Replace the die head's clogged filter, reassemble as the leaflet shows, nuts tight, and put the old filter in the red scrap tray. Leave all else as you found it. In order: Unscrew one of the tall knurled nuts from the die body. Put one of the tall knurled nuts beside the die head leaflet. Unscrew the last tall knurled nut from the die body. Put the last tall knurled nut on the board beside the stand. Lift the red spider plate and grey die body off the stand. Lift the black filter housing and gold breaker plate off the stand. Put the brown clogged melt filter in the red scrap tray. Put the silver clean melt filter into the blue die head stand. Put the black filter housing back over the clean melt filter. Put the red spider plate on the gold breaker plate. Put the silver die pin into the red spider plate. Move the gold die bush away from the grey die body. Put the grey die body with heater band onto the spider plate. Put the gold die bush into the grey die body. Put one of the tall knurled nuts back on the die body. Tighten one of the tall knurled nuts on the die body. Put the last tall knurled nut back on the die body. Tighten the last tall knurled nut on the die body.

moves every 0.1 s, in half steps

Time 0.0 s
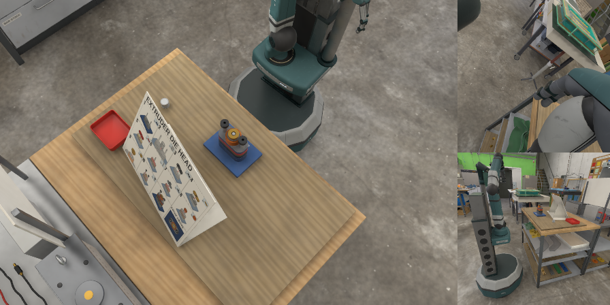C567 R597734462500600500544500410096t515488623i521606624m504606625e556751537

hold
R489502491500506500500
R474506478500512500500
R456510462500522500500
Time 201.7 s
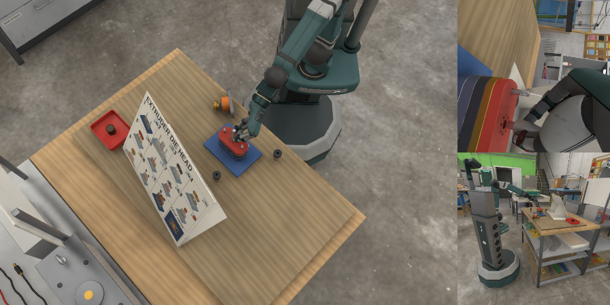C567 R508801392427567488509491401004t519533624i516559626m507545562e593741494

R500502500
R499504502
R499506502
R500504500
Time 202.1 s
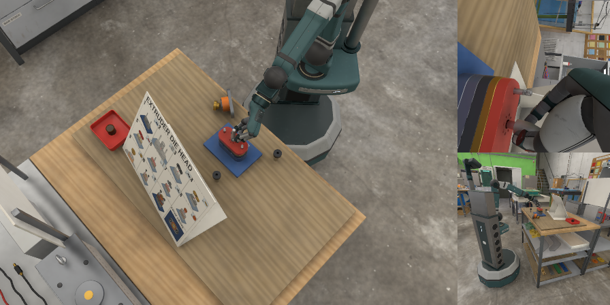C567 R508802392427567488508491401004t519533624i516559625m507545562e593741494

R500502500
Rt499517494
hold
hold
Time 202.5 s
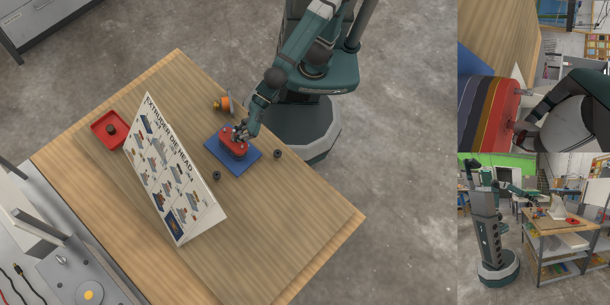C567 R508802392427567488508491401004t519533624i516559625m507545562e593741494

R500502500
R500504500501500498500
R501504498504500498500
R500504497
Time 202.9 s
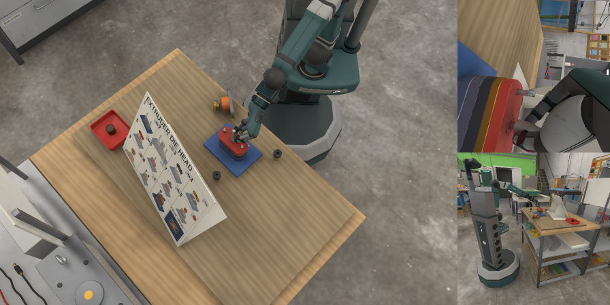C567 R508803392427568489509493401004t518533624i516559625m507545562e593741493

R498504499501500498500t498517494
hold
hold
hold
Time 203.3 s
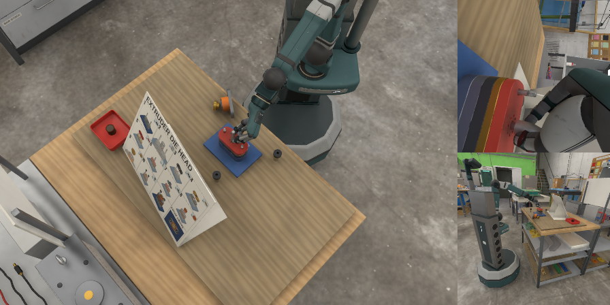C567 R508803392428568489508493401004t517533624i516559625m507545562e593741493

R500502500
R500506500
R500508500
R500508500
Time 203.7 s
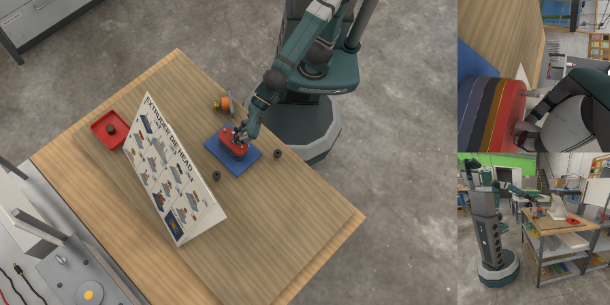C567 R508804392428568489508493401004t517533624i516559625m507545562e592741493

hold
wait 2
Rt499509497i501490497
Rt499500500i500499500
Rt500498500i500502500
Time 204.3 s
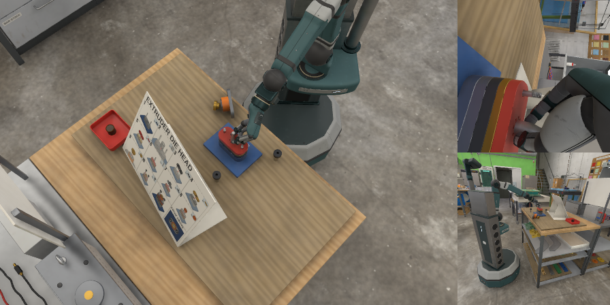C567 R508805392428568489508493401005t517532624i515560626m507545562e592741492

Rt500496500i500504500
Rt500493500i500508500m500500502
Rt499493500i500508499m500497504
Rt499496500i500505500m500499505
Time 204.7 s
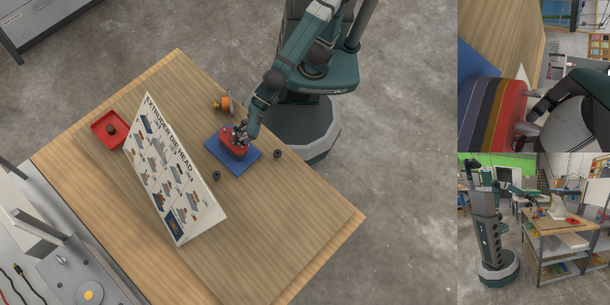C567 R508805392428568489508493401015t516526624i515567626m507545564e592741492

Rt499499500i500501500m500498508
Rm500500506
R500498500m500500506
R500496500m500500502
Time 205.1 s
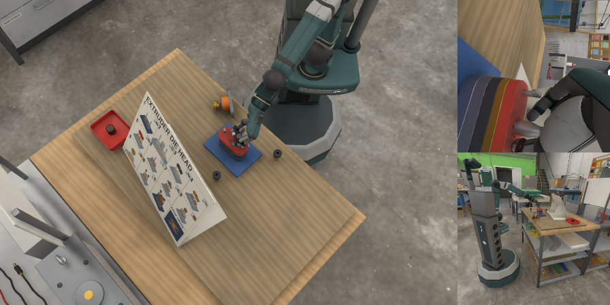C567 R508805392428568489508493401016t516525624i515569626m507543572e592741492

R500492500m500500502
R500484500
R500476500
R500466500m499501501
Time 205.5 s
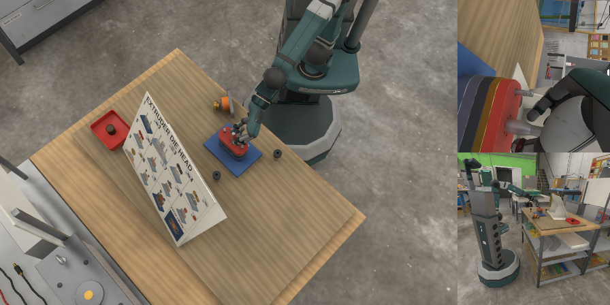C567 R508801392428568489508493401016t516525624i516568626m507543573e593741493

R500456500
R500450500
R500450500
R497460503500504494500
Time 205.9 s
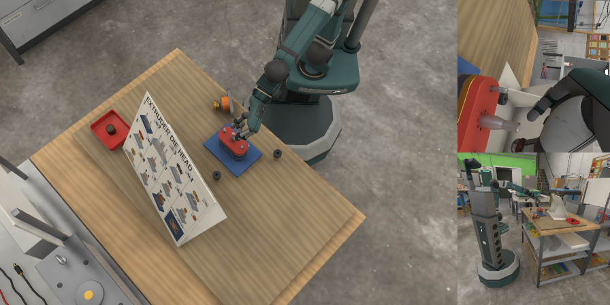C567 R508791392428568489508493401016t516525624i516568626m506544574e594741495

R493476508499510486500
R488486511497516479500
R487490512495522472500
R491494511497518476500
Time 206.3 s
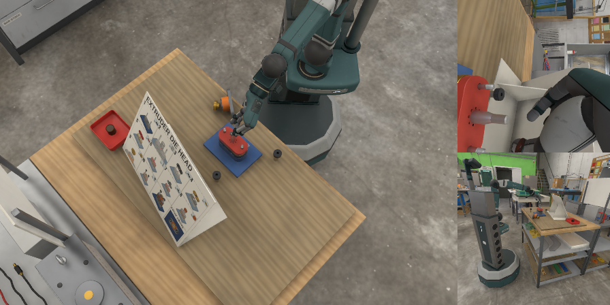C567 R507788394437578495497491401016t516525624i516568626m506544574e593741494

R495498506499510489500
hold
hold
R500500500500500500500
